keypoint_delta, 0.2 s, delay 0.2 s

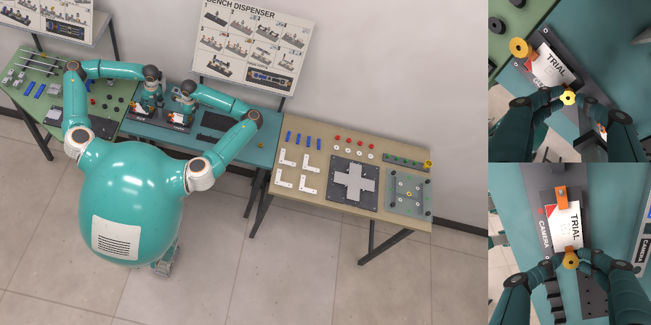R -46 1601 1100, 2 100 5, 29 -5 96, 24, tips 0 -21 145, 12 20 147, -12 20 146. L -222 1599 1141, -4 100 -3, 83 5 55, 15, tips 0 16 145, 12 -16 146, -12 -16 146. Base. Camera 2462, 12 87 48, 99 -13 0

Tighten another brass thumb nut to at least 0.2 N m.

R507500500513500522467502477t500508498i500493498m500494498 L497500502495500512513499481t500503500i500498500m500498500 B500500500
